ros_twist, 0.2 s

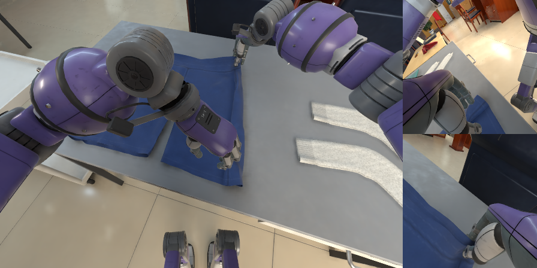R 719 -130 802, 0 14 -99, 100 2 0, 0, tips 13 38 124, 22 49 125, 3 48 126, -12 47 122. L 307 -19 864, 0 0 -100, 38 93 -1, 36, tips 15 -21 124, 21 -73 125, 4 -72 125, -13 -73 122. Base. Head 0 60. Camera 180 0 1190, 50 0 -87, 0 -100 0

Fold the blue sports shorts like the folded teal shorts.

right_twist: {linear: {x: 0.012, y: 0.005, z: 0.001}, angular: {x: 0.00, y: 0.00, z: -0.08}}
right_gripper: {position: 0.000}
right_thumb: {thumb_x: 0.000, thumb_y: 0.000, thumb_z: 0.000}
right_index: {index_x: 0.000, index_y: 0.000, index_z: 0.000}
right_middle: {middle_x: 0.000, middle_y: 0.000, middle_z: 0.000}
right_ring: {ring_x: 0.000, ring_y: 0.000, ring_z: 0.000}
left_twist: {linear: {x: 0.000, y: 0.000, z: 0.000}, angular: {x: 0.00, y: 0.00, z: 0.00}}
left_gripper: {position: 0.036}
left_thumb: {thumb_x: 0.000, thumb_y: 0.000, thumb_z: 0.000}
left_index: {index_x: 0.000, index_y: 0.000, index_z: 0.000}
left_middle: {middle_x: 0.000, middle_y: 0.000, middle_z: 0.000}
left_ring: {ring_x: 0.000, ring_y: 0.000, ring_z: 0.000}
cmd_vel: {linear: {x: -0.017, y: -0.061}, angular: {z: 0.07}}
head: {pan: 0.00, tilt: 0.00}
